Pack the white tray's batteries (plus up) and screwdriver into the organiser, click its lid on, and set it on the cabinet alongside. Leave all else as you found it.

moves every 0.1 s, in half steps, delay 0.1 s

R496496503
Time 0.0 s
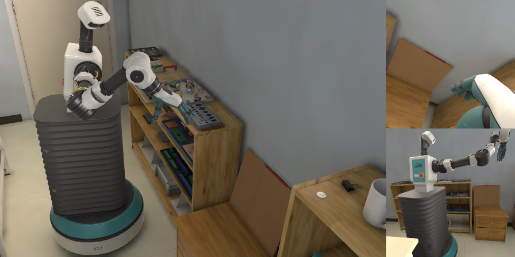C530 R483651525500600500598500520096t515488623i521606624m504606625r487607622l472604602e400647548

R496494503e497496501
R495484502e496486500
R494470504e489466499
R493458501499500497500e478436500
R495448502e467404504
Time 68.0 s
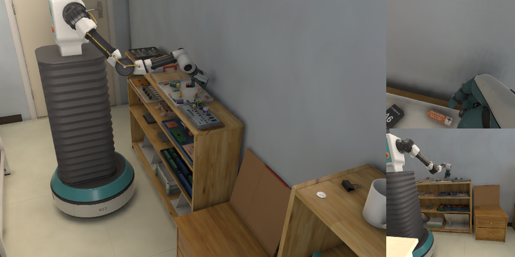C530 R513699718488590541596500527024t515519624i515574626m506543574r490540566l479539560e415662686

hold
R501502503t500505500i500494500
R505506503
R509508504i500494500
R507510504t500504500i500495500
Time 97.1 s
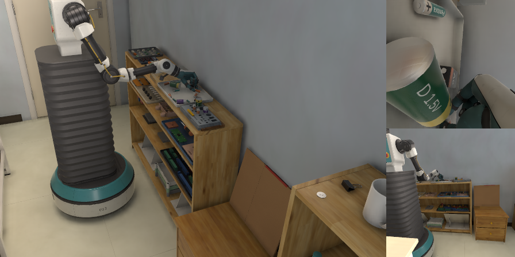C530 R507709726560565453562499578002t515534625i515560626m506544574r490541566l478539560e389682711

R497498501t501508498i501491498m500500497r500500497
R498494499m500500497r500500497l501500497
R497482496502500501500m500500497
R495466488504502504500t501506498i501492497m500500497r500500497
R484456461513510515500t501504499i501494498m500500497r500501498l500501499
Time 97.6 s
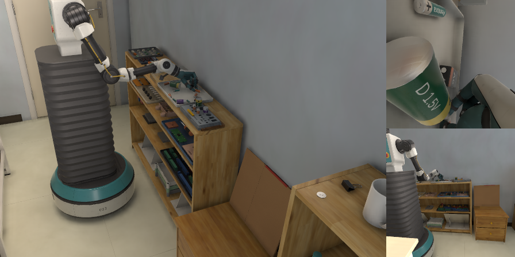C530 R507708725559565452562500578002t515535624i516559626m506544569r490540561l479539555e389682711

R472452430522520527500i501495498m500500498
R466454402532528534500t501506499
R467456392539532538500t500506498m500500501
R472458387544532538500t500507498
R477462390546532537500i501494498m500500501
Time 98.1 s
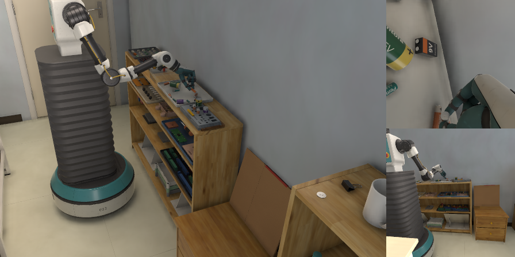C530 R501699708537584460574499567002t515534625i516559626m506544567r490541560l479540554e393680693

R486466394546532534500t501508498i501492498m500500499
R494470401546532532500m500500498r500501499l500501499
R501472404548532529500t501507498i501493498
R506474407552532526500t501506498
R515476407554532522500t501507498
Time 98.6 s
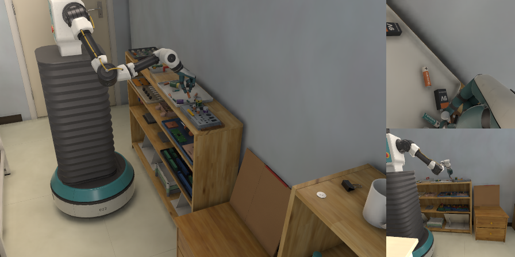C530 R497693684504599491589501545002t515534624i516559626m507544566r490542559l479541553e398660657

R522480411555532519500t501508498i501493498
R528486418553530515500m500500499
R529494429548528511500t500505499i500495499m499500500
R522510453535520506500m500500501r500500501l500500501
R511520479521512504500l500499501
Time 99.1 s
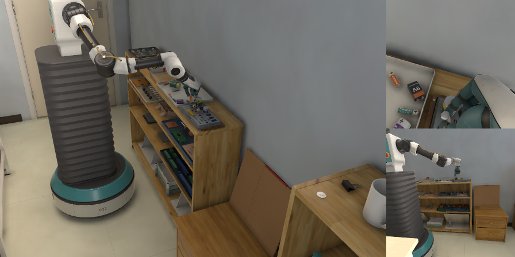C530 R502690664492593535598500521002t515534624i516559626m506544566r490542559l479541553e402643646

R502518496t501507498i501494498
Rt501506498i501495498m500500501r500499501
R496498503
Rl501500501
hold
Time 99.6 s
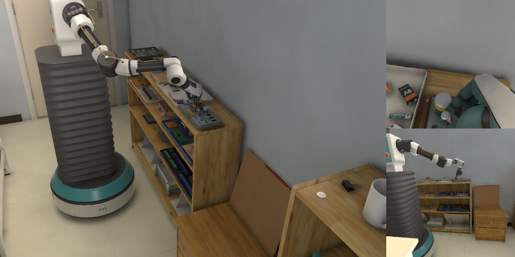C530 R504693662493590544599500516002t515534624i516559626m507544567r490541560l478540554e404644648

hold
R497504501498500499500
R497510501497498496500
R496510500
R497506501
R496500503
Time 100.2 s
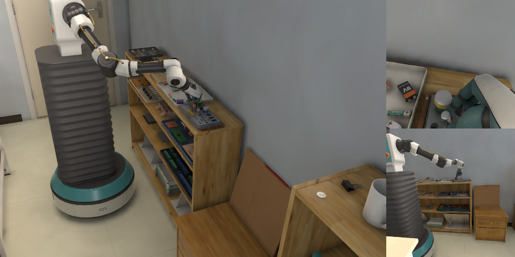C530 R504695661494590542599499517002t515535624i516559626m507544568r490541561l479540555e404645649

R496498507
R496498503508500502500
R497500496516502504500
R499500493514500503500
R498502495
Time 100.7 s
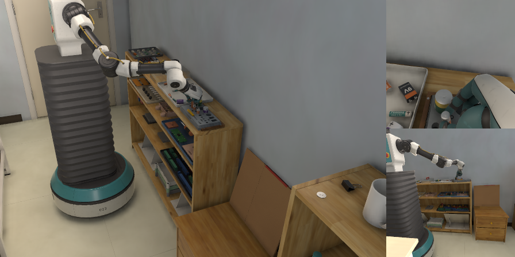C530 R504696661493588547599499516002t515535624i516559626m507544568r490541561l479540555e405645650

R499500497500500500500
hold
hold
hold
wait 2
R495496502
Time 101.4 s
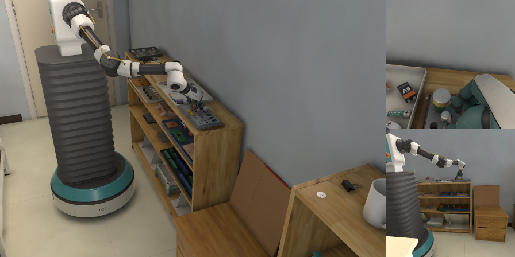C530 R504697660492587549599500516002t515535624i516559626m507544568r490541561l479540555e407645651

hold
R495494502
hold
hold
hold
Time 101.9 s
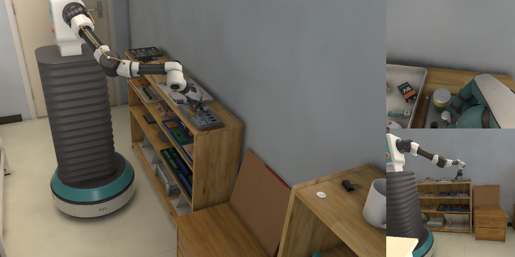C530 R504696660492587549599500516002t515535624i516559626m507544568r490541561l479540555e406645651

R496500498495500497500
R497506496490500497500
R496512498487500498500
R496516503489500499500
R496512503
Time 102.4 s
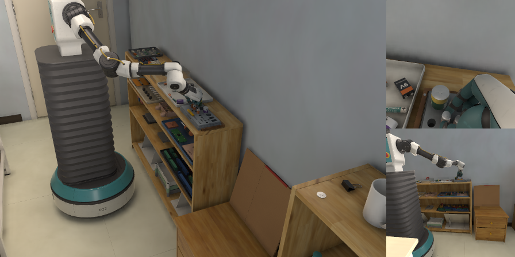C530 R504699659493590544599499516002t515535624i516559626m507544568r490541561l479540555e406646651

hold
hold
hold
Rt501504499i500496499
Rt500501500i500499500
Rt500499500i500501500
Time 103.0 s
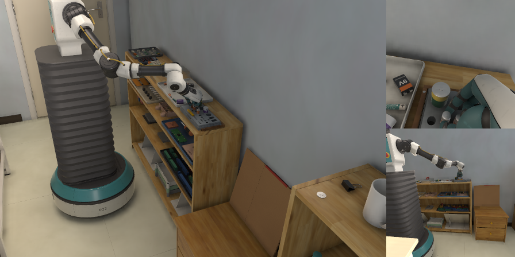C530 R504700659494590542599500516002t515534624i516559626m507544568r490541561l479540555e405647651

Rt500497500i500503500
Rt500495500i500505500
Rt500484500i499516499m500500502r500500502l500500502
Rt500487500i499513499m500499504r500499503l500499502
Rr500499504l500499503
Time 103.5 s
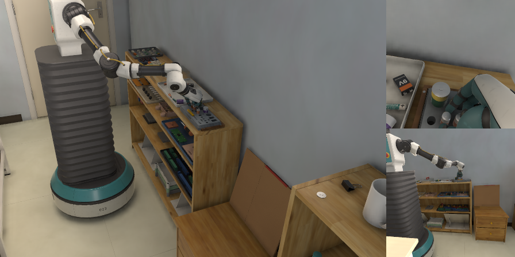C530 R504700659494590542599500516012t515528625i516566626m507544568r490541561l479540555e405647651

Rm500500504
Rm500500503l500500502
R496494503r500500502l500500502
R496478503
R495460506500498500500
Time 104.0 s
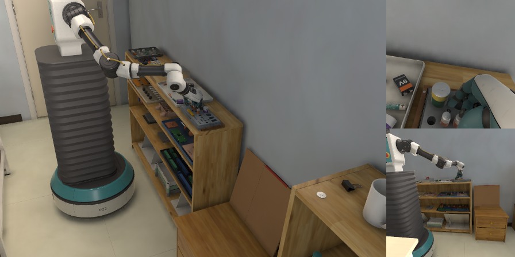C530 R504700659493590542599500516025t515519624i515575625m507543574r490540566l479539559e405647651

R489448526500490500500
R481450555500480500500
R472462591500468500500
R466478617500456500500
R462492633500450500500
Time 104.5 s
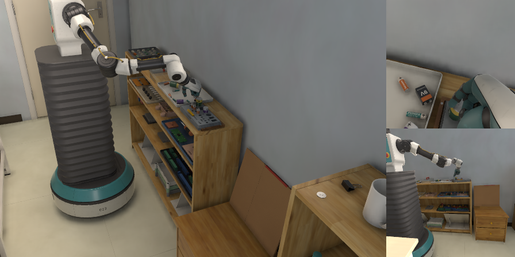C530 R500691671487590541595500531025t515518624i515575625m507543574r491540566l479539560e404645648

R461500635500450500500
R460506637500450500500
R461510635500450500500
R460512637500450500500
R460514634500452500500
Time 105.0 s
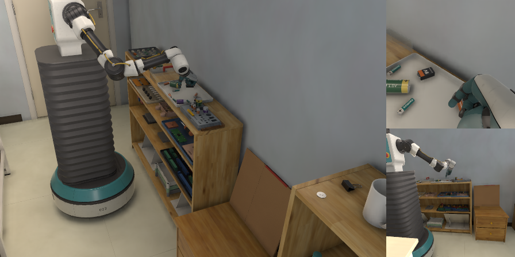C530 R491692703472591531574500567025t515518624i515575625m507543574r491540566l479539560e408655662

R460514630500452500500
R462514620500456500500
R470512595500464500500
R478508567500476500500
R487502534500486500500
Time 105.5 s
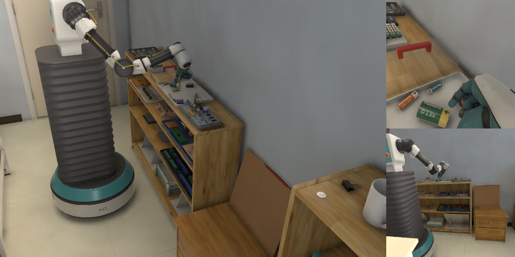C530 R483697731462591520546500589025t515519624i515575625m507543574r491540566l479539560e414664686

hold
R497496501
hold
hold
R503518504500504500500
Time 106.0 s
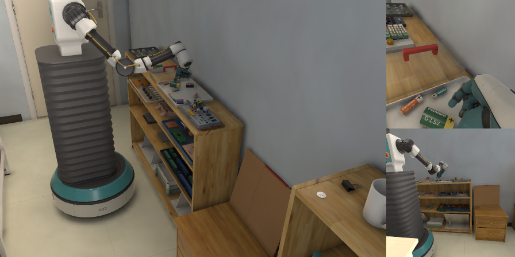C530 R482697733462591518542500591025t515519624i515575625m507543574r491540566l479539560e414664690

R506538505500506500500
R504550504
R501542503
R499524502
R497508501
